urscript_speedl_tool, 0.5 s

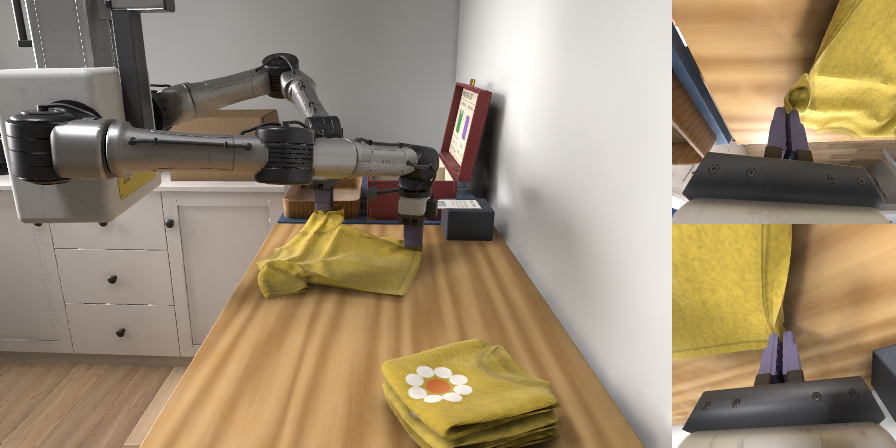R 165 387 1083, 0 100 0, 31 0 95, 4. L -33 338 1205, 0 100 0, -31 0 -95, 3. Base. Camera 427, 0 31 95, 100 1 0

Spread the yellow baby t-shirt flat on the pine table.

speedl(in_tool([0.002, 0.005, 0.004, 0.00, 0.00, 0.00]), a=5) # right
rq_move(255) # right
speedl(in_tool([-0.003, -0.013, 0.014, 0.00, 0.00, 0.00]), a=5) # left
rq_move(255) # left
set_base([0.000, 0.000, 0.000])
